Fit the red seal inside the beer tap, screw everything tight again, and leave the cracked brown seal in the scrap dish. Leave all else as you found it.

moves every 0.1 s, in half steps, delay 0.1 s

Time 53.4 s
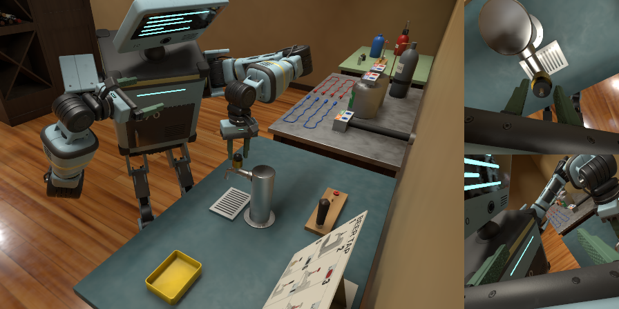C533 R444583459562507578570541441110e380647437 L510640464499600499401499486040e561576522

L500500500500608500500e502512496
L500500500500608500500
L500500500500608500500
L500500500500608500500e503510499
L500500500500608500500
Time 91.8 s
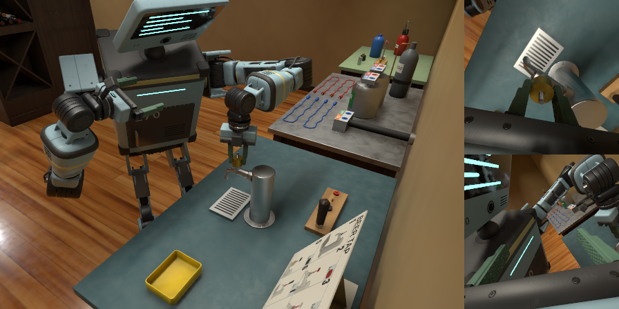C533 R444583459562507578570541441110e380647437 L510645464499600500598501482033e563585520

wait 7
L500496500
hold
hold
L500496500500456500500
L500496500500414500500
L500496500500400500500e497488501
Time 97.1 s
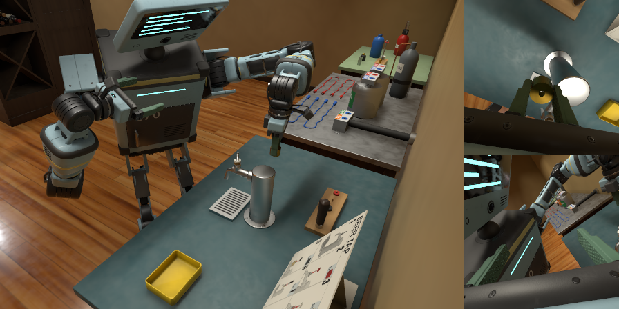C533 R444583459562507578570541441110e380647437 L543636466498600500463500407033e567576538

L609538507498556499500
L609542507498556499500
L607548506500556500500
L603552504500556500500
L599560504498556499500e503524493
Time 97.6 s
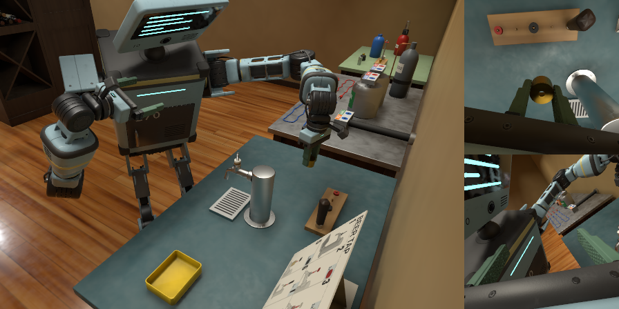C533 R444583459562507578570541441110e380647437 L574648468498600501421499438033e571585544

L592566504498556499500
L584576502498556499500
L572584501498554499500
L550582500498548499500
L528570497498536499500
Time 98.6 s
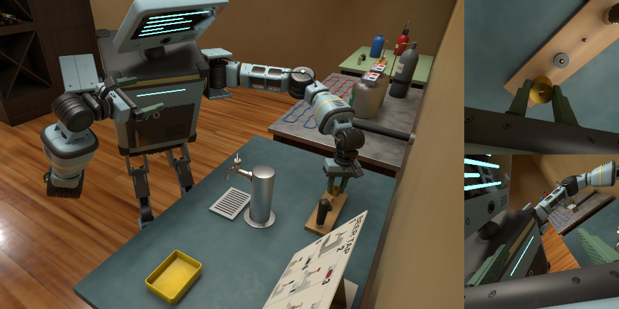C533 R444583459562507578570541441110e380647437 L600679469499600500400499499033e570600536

hold
hold
hold
L499500497
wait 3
L501520503498500499500
L502540505
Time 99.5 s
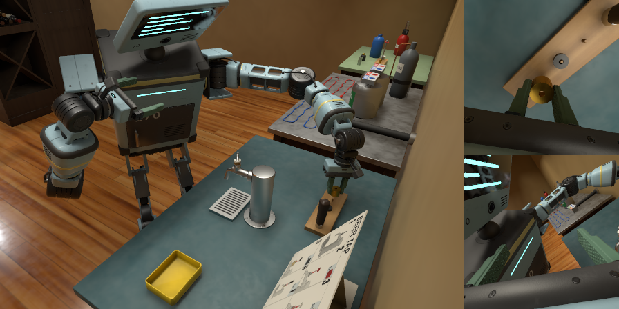C533 R444583459562507578570541441110e380647437 L599679469499600500400499498033e570601536

L501542503498500499500
L500532500
L500520500
L500512500500500500515
L501504498500498500500
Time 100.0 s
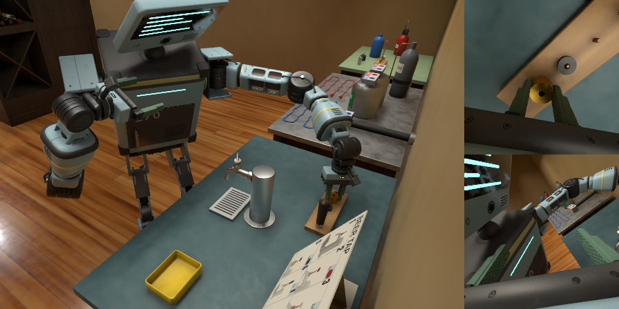C533 R444583459562507578570541441110e380647437 L600688470500600499400500498033e570605536

hold
L500500500
hold
hold
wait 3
L500492500e499488502
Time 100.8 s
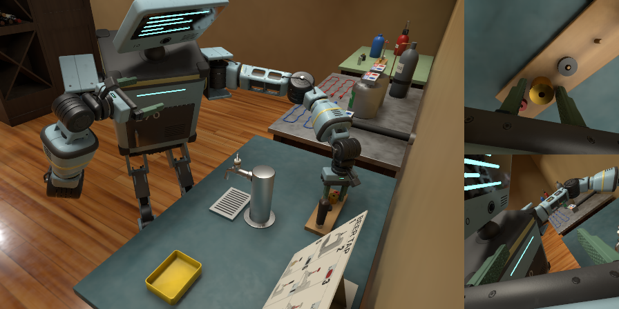C533 R444583459562507578570541441110e380647437 L600689469500600499400500498048e570605535

L500482500
L498474499
L497468501500500500487
L494446499497504503500
L483426499494510504500
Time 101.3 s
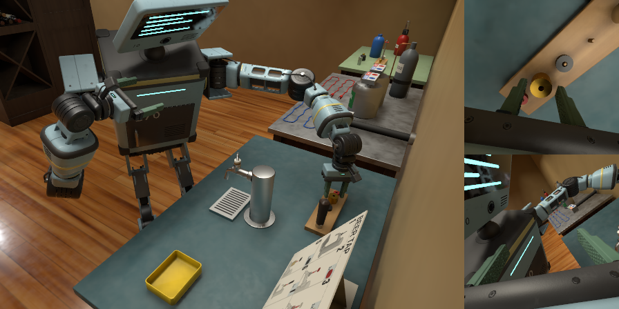C533 R444583459562507578570541441110e380647437 L599682470500600499400500498035e571600538

L460410497491514505500
L437402494489516504500
L420408493488518503500
Re500500500 L407420493489518506500e502472540
L398430494489518506500e500478529
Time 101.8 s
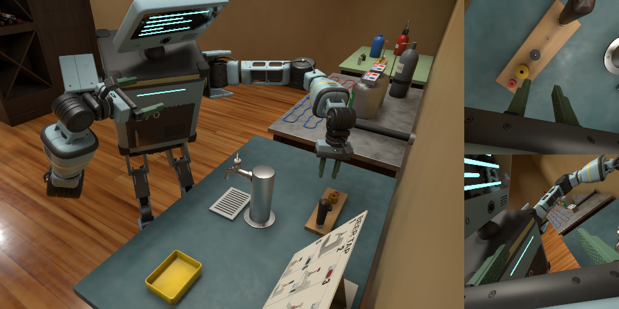C533 R444583459562507578570541441110e380647437 L586659468496599490401497511035e572593548

L391438493489516506500e499482522
L385446493488516503500e499486513
L383450492488518503500e498482505
L381458491488518503500
L380460490488516503500
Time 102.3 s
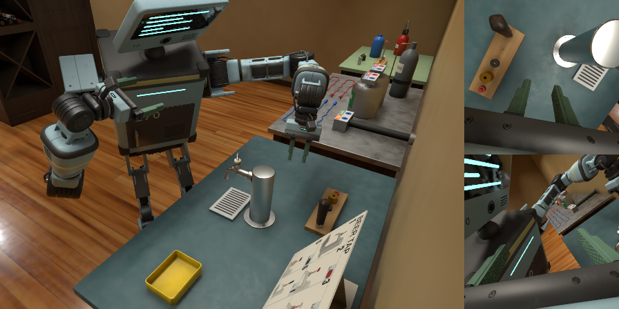C533 R444583459562507578570541441110e380647437 L556642466490597479404496527035e572588554

L381466491488516503500
L380470490486516502500
L381478491486516502500e491476465
L390484492488514503500e488470462
L416494493493510501500e490478463
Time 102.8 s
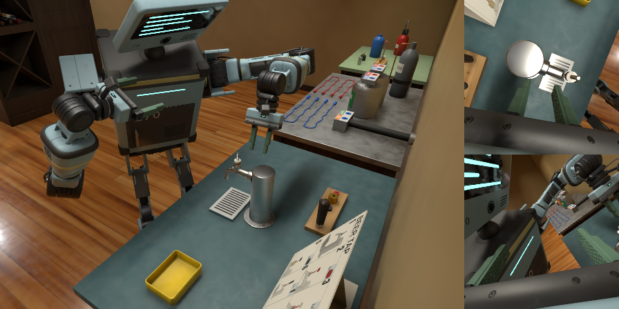C533 R444583459562507578570541441110e380647437 L523633464484594469409499542035e571583547

L443504496496506500500
L470504498
hold
hold
hold
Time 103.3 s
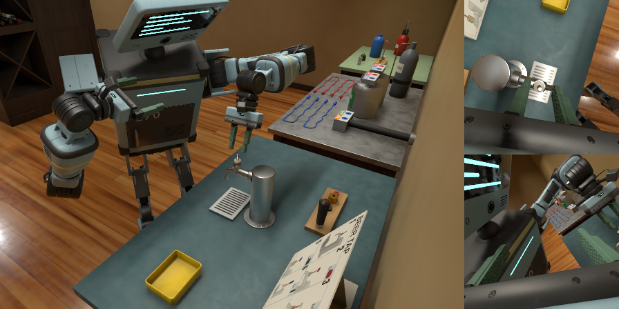C533 R444583459562507578570541441110e380647437 L509633463482592466412500547035e569580541

hold
hold
L500520500499500502500
L502538501
L502546501499500502500
L501540498
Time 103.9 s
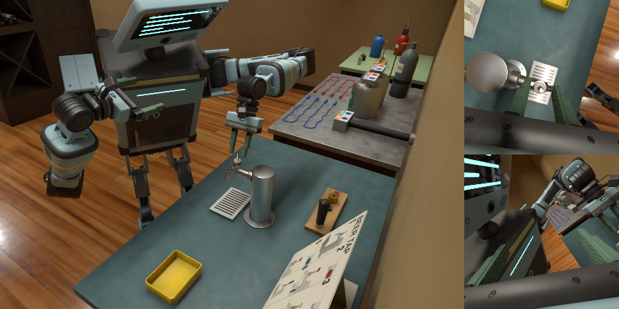C533 R444583459562507578570541441110e380647437 L509638463481592465412499547035e569582541

L501526498
L500510500500500500476
hold
L500500500500498500500
hold
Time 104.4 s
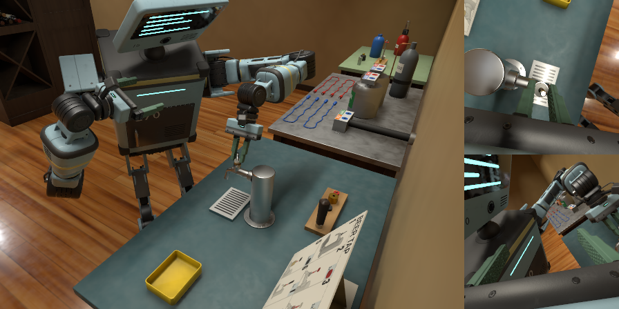C533 R444583459562507578570541441110e380647437 L509643463481592465412499547021e570585540

hold
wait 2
R523516503493504510460 L500486500
R547532508486508522460 L500468500
R568542510479510532460 L500454500
R581548510477514538460 L504448500e496474509
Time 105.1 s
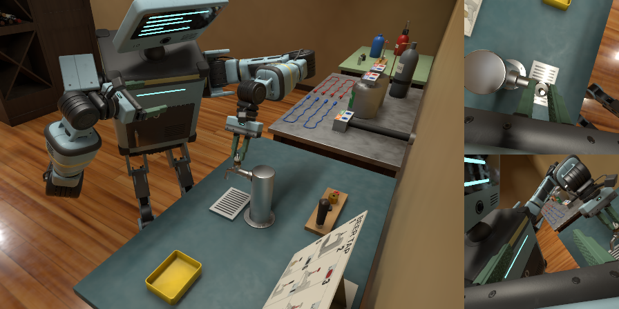C533 R449586460563516576565543437090e380645436 L509640463481592465411499546021e570583541

R585548510475520537460 L530464496500498500500
R587546510473522536473 L560486487502494501500
R587542510474524534500 L587506482502490501500
R588540509474526534500 L606520479500488500500
R588538509473526532500 L613530478500488500500
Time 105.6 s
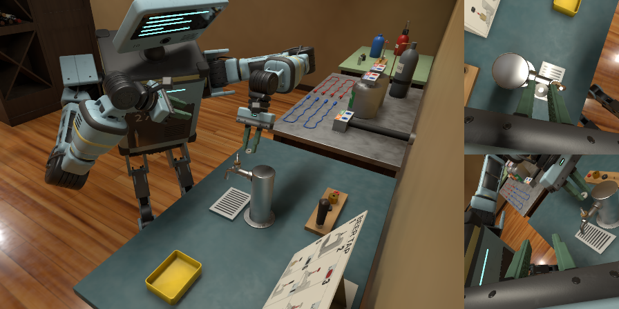C533 R472599462563554556536544418035e390630429 L521633460482592465409499542021e570583546

R586536508472528529500e572440506 L614534476501488498500e505518518
R585538505473532525500 L611538477501488498500e504516511
R585540505472532525500 L609544476498488499500e503518503
R581546505471532522500 L606552477500488500500
R576552505471534520500 L604556478500488500500
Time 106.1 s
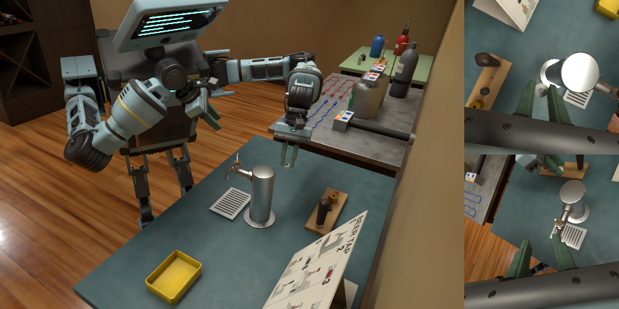C533 R496610464555580523501527404035e409613431 L552643454486592464405498532021e572589550

R560564503471534516500 L597564480498488499500
R542572499472532514500 L592572480499488497500
R523560497481522509500 L581582481499488497500
R509540500490510502500 L567588482498488499500
R500522500 L547586488500490500500e495530467
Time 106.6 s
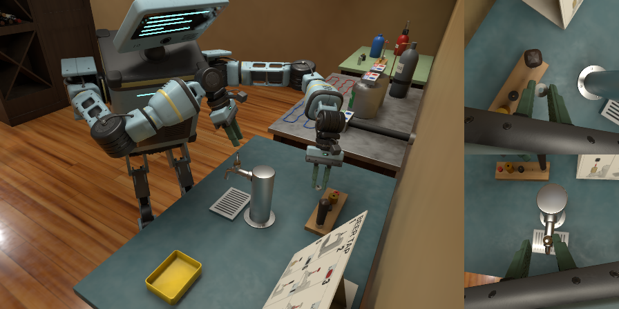C533 R510626464543589489472502404035e424607439 L579662449491592463402499521021e572597544

R500508500 L527574492500492500500e495526478
R500500500500500500500 L511554494e496520485
L503534497498498499500
L501514498
hold
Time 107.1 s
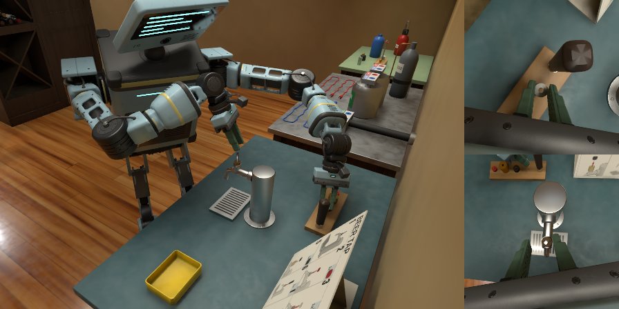C533 R511629464543589487470500405035e424608439 L586679447493592462401499515021e571603539

hold
L498500499
R500504500 L498504499
R500520496 L498518499
R498536490 L501534498
R499544493 L501534498
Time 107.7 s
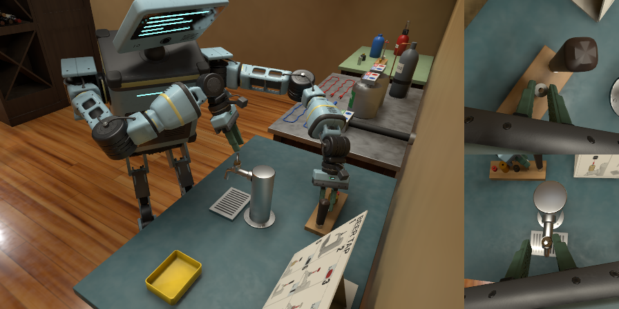C533 R510632463543589487470500405035e422611438 L586682447493592462401499515021e571605538

R499542497 L498526499
R499540502 L500516500
R499540502 L500512500500500500514
R500526500
R501512498500500500477 L500502500500498500500
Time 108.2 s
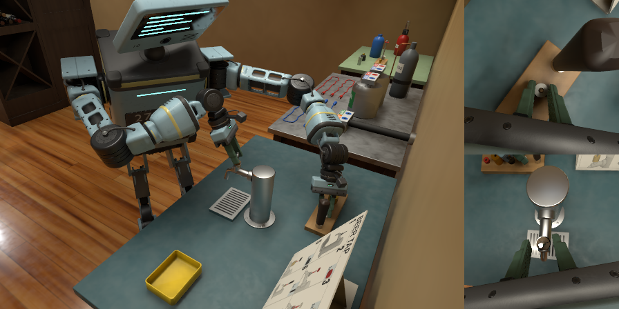C533 R510642463543589487470500405035e421616438 L586688447493592462401499515025e570607536

hold
hold
hold
hold
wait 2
R500482500 L500490500
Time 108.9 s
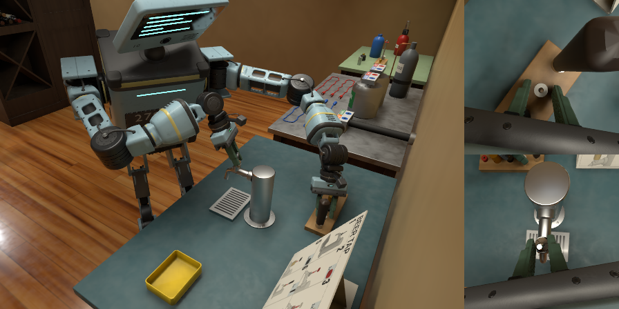C533 R510644462543589487470500405020e421617438 L586688447494592462401499514035e570607536

R500462500 L501478503
R500444500 L513466521498502499500
R497440497 L526464544497506501500
R486458476499504502500 L546468573495508502500
R473484448501510503500 L559480594495508502500
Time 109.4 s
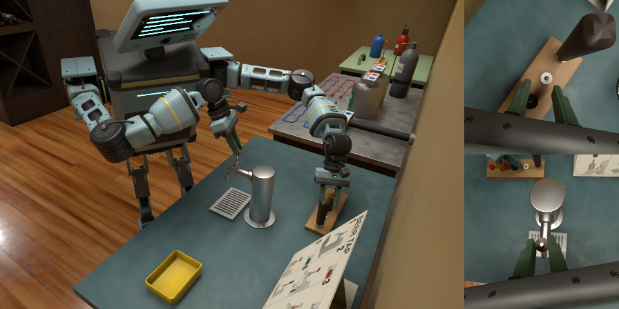C533 R510632462543589487470500405020e422611438 L590681454493591460401499517035e572605543

R458502422501516503500 L562494602496508500500
R447514407501518503500 L555504592496508500500
R444522399501520503500 L543514570496506500500
R444528399499520502500 L530518546497504501500
R446534399499520502500 L514514522
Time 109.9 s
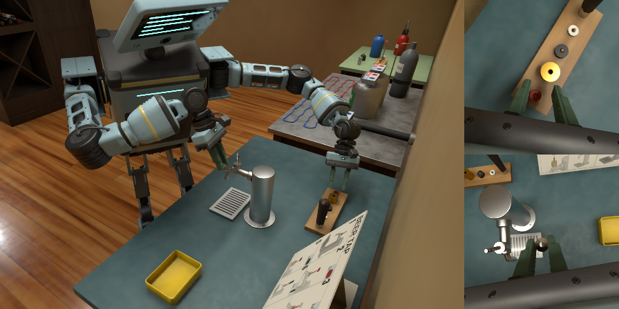C533 R497634438538590481455500411020e409611431 L605681477490590457403500523035e573606562

R446536399500520500500
R447538402500520500500
R446544404500520500500
R449550407498520499500
R450554410498520499500
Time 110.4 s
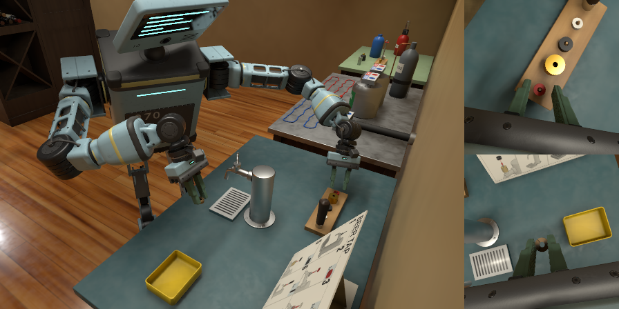C533 R481645412534590474439500421020e391617426 L606682479489590457403500524035e573606564

R451560413498522499500
R455568419498520499500
R460578427498520499500
R466584439498520499500
R476580456498516499500
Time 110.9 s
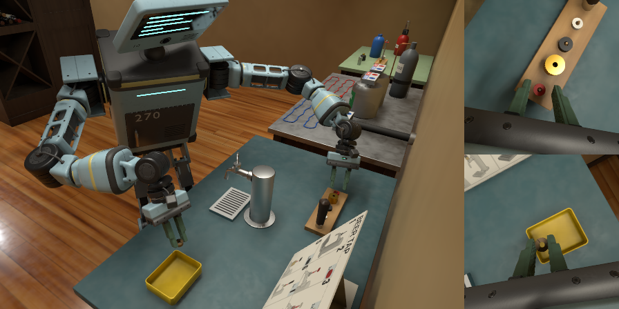C533 R469664390529590467425500434020e380625426 L606682479489590457403500524035e573606563

R485570474498512499500
R494550489
R499530497498502499500
R500512500
hold
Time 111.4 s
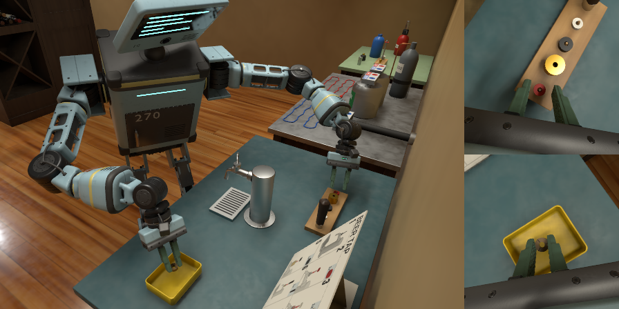C533 R466678384526589463420499440020e379632429 L606682479489590457403500524035e573606563

hold
hold
R499520502 L501510503e500494496
R498538504 L501520503e501502494
R499548502 L500524500e501508494
R499546502 L499526502e501510494
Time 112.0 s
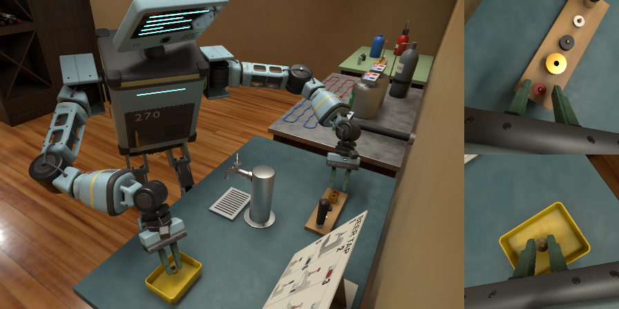C533 R466683385526589463420499440020e379634430 L606684479489590457403500524035e573606563

R502528501 L503516499e499502493
R500516500500500500515 L502510501500500500476
hold
hold
hold
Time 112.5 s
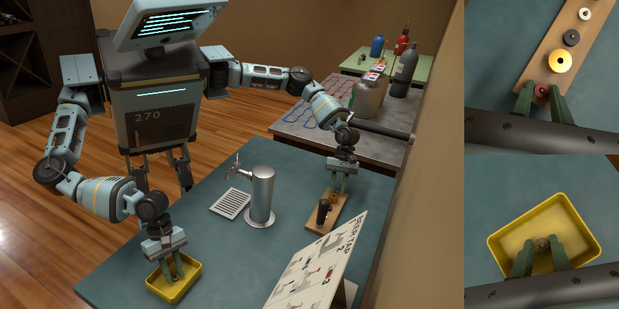C533 R465690385526589463420499440034e379637431 L606688479489590457403500524020e573607561

R500500500
hold
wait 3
R500490500 L500480500
R500480500 L498458499
R500470500 L493438501500502500500
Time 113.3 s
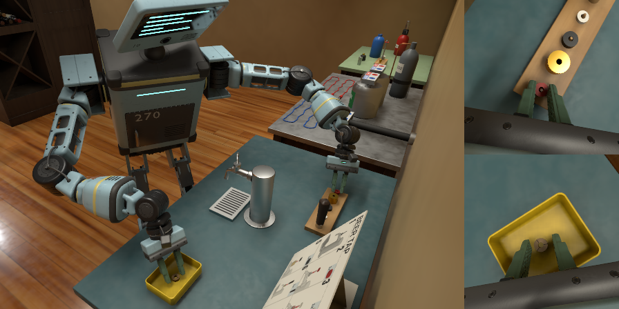C533 R466689385526589463420499440035e379636431 L606685479489590457403500524020e573607562

R498462499500500500516 L484424502500504500500
R488442501501500503500 L464410497500506500500
R473426508499500506500 L444406493502508501500
R447418516497502507500 L429410492502508501500
R423420525499502508500 L416420491502508501500
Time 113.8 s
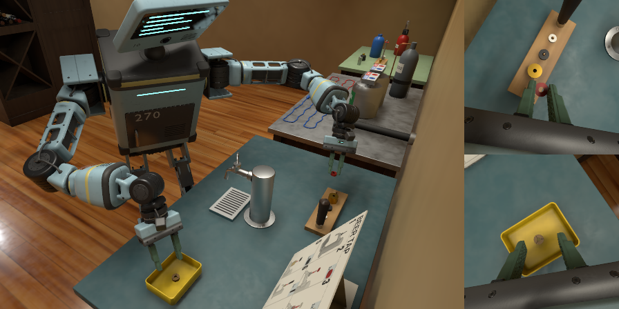C533 R459671387523590462420496440051e373629428 L594660478487590458404500529020e572600572

R406428530499502508500 L406428489500508500500
R396440532499502508500 L402436489500508500500
R391448535500502509500 L398444488501508503500
R389456538500502509500 L396450487501508503500
R387464537500502509500 L395454486500508500500e504484486
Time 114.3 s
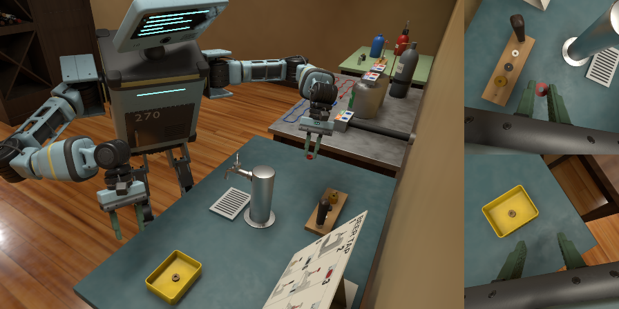C533 R434655395517590461420489442051e354622428 L570644475484590459406499535020e572598574

R383468538500502511500 L390458486500508500500e505482478
R382472539498502510500 L388462487500508500500e505482469
R382480539499502508500 L388468487502508501500
R387482537499502506500 L388470485499508502500
R394490536500502509500 L388474485499508502500
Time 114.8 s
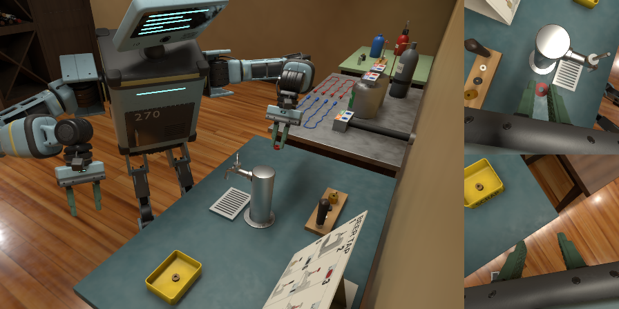C533 R400647408508591458420481443051e321611443 L536633471481590460410499543020e573593565

R418498527 L393478485500508500500e498468440
R446506518 L401486487500506500500e495466437
R474506510 L423494490499504502500e492474448
R492502503 L450502493
L476506496
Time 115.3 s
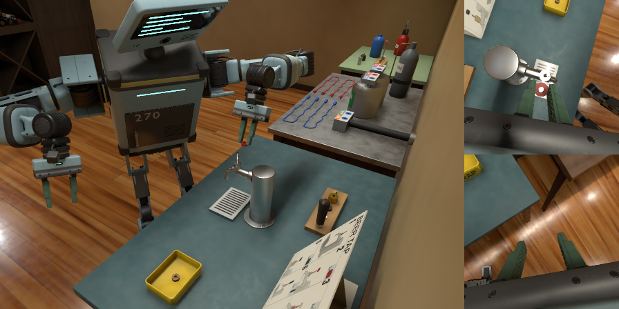C533 R387647412506591458420479444051e310607454 L513629468478590461412499547020e572587552

hold
hold
hold
L494504489
L490510478
L490514478
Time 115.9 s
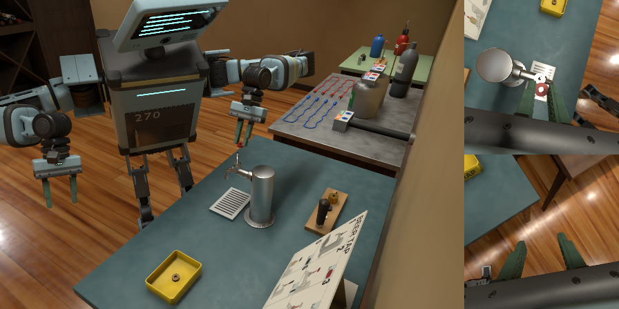C533 R387647412506591459420479444051e310607454 L511630467478589461412499547020e571586548

L492516483
L497520492
L499522497
L500514500497500501500
hold
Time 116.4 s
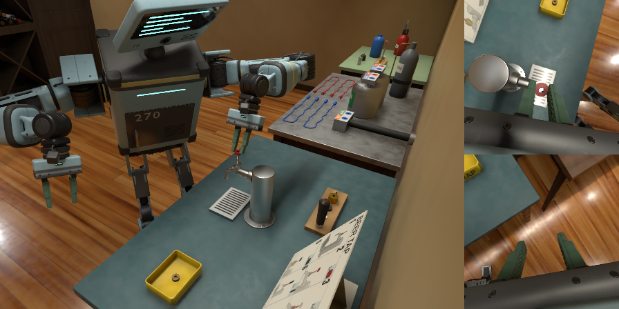C533 R387647412506591459420479444051e310607454 L509635463478589461412499547020e571587544

hold
hold
L500516500
L500532500
L500536500
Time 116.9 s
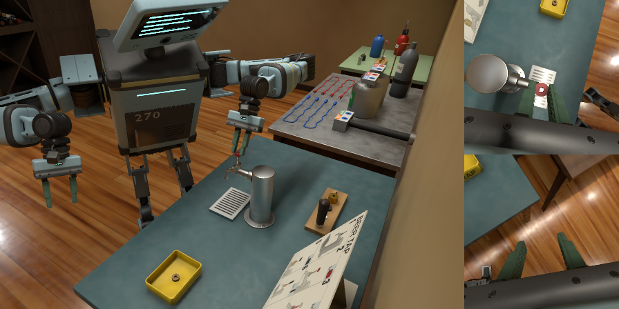C533 R387647412506591459420479444051e310607454 L509638463478589460412499547020e571589544

L501532498
L500524500
L500514500500500500515
L500506500
hold
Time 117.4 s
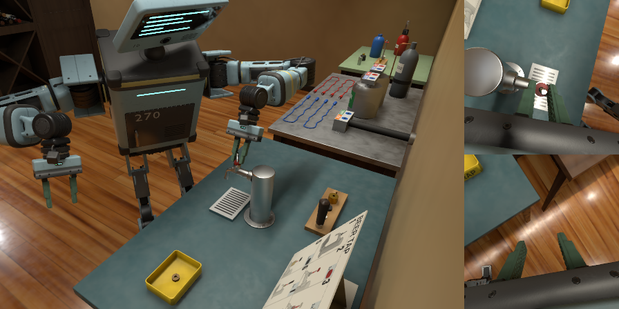C533 R387647412506591459420479444051e310607454 L509645463477589460412499547023e572592544

hold
hold
hold
L500484500
L500468500
L500454500e497476503
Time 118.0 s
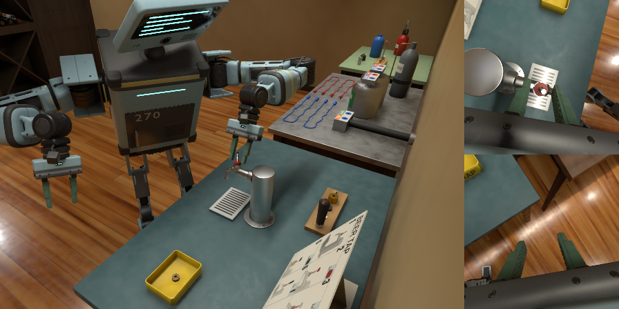C533 R387647412506591459420479444051e310607454 L509642463477589460412499547035e572592544

L504446500502498501500e495470502
L522446495502496501500
L546456490500494500500
L579468485500492500500
L606482479501492498500
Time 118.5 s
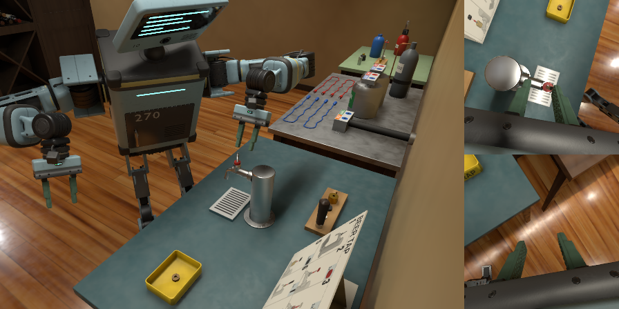C533 R387647412506591459420479444051e310607454 L517629462479589460410499544035e571586546

L618498476501490498500
L621510475500488500500
L620524477500488500500e502514514
L615534477501490498500e502512505
L609546476501490498500e502514496
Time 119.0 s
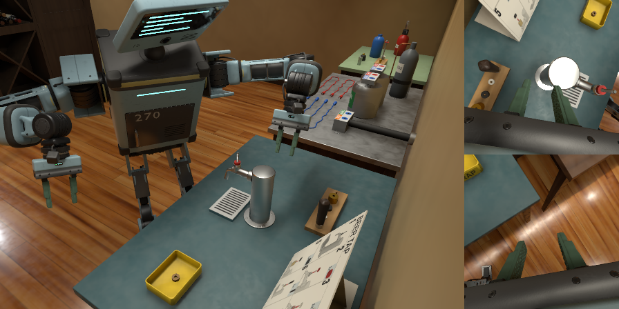C533 R387647412506591459420479444051e310607454 L549632455483589459406499535035e572590553

L605558476498488499500e501520494
L597572478498488499500e501522487
L590584481499488497500
L575594483499488497500
L562602484498488499500
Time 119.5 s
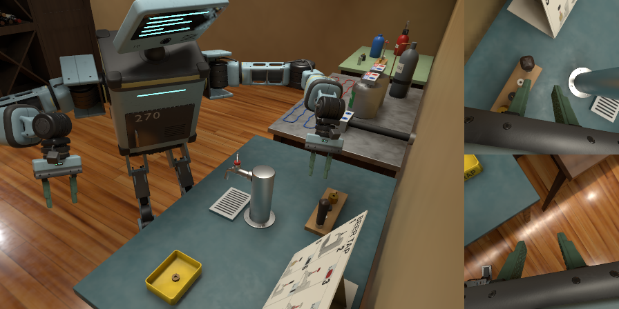C533 R387647412506591459420479444051e310607454 L578653449489590457403500523035e573598549

R500500500 L547608488498490499500
L533608490498490499500
L516590494498492499500
L506566496498494499500e497518483
L503544499
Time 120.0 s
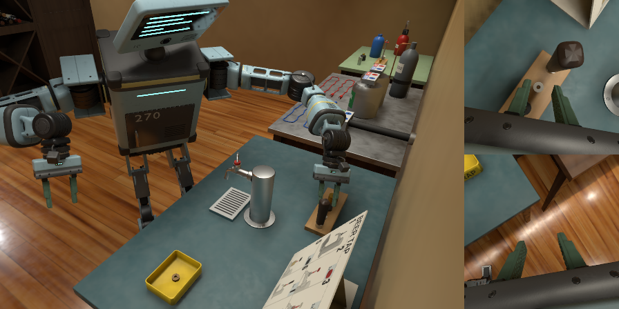C533 R387647412506591459420479444051e310607454 L586677447492589455401500516035e572606544

L500526500
L500514500
hold
L498500499
hold
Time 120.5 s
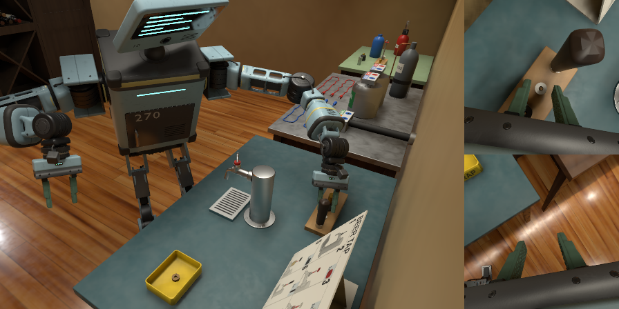C533 R387647412506591459420479444051e310607454 L586682447493589455401500515035e571608542

hold
L498510499
L496520498
L496526498
L500524500
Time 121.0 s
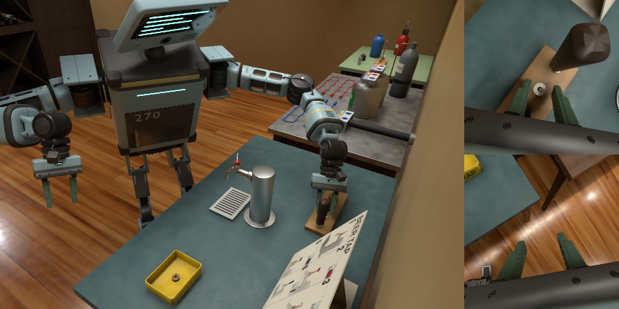C533 R387647412506591459420479444051e310607454 L586685447493589455401500515035e571609542

L501516498
L501508498500500500477
L500504500
L500502500502498501500
hold
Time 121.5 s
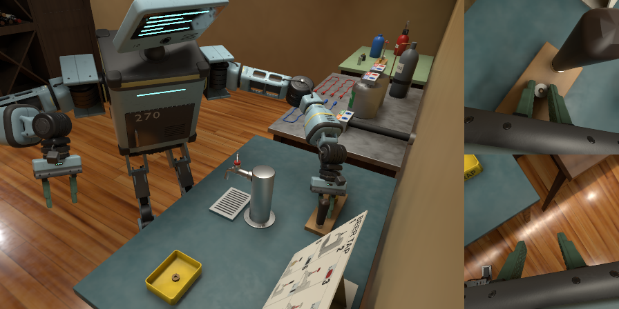C533 R387647412506591459420479444051e310607454 L586688447493589455401500515021e571611541

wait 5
L499502502
hold
hold
hold
L502482501
